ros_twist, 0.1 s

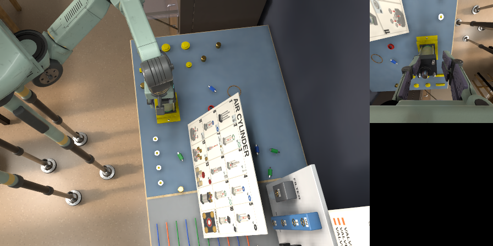R 453 -358 1006, 7 8 -99, -78 63 0, 50. Base. Camera 224 -694 1938, 24 23 -95, 74 -68 2

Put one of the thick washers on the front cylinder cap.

twist: {linear: {x: -0.143, y: -0.084, z: -0.118}, angular: {x: -0.14, y: 0.12, z: -0.32}}
gripper: {position: 0.034}
cmd_vel: {linear: {x: 0.000, y: 0.000}, angular: {z: 0.00}}
